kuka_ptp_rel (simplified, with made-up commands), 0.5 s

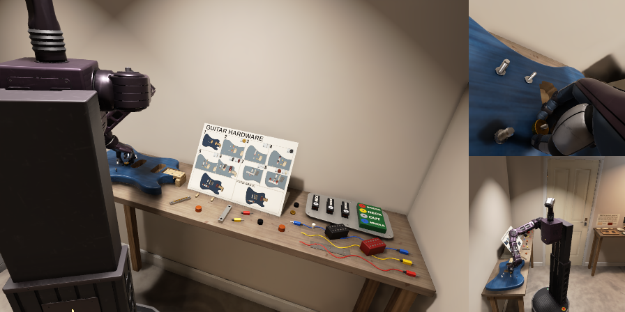R joints 82 2 -132 83 69 -81 160, 467 -51 66, 0 -1 -100, 39 -92 1, 14, tips 12 25 104, 20 53 105, 5 51 106, -8 36 47, -18 35 43. Torso joints 836. Base. Camera -672 -279 657, 87 -21 -44, -20 -98 7

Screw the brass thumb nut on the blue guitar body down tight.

PTP_REL {A1 -0.03, A2 -0.08, A3 -0.07, A4 -0.14, A5 0.18, A6 0.19, A7 0.21}
GRIP(28.0)
SET_thumb({thumb_x -0.2, thumb_y -8.0, thumb_z 0.6})
SET_index({index_x 0.1, index_y 6.4, index_z 0.4})
SET_middle({middle_x 0.1, middle_y 10.4, middle_z -0.1})
SET_ring({ring_x -0.1, ring_y -1.8, ring_z 5.8})
SET_little({little_x -0.5, little_y -0.1, little_z 2.5})
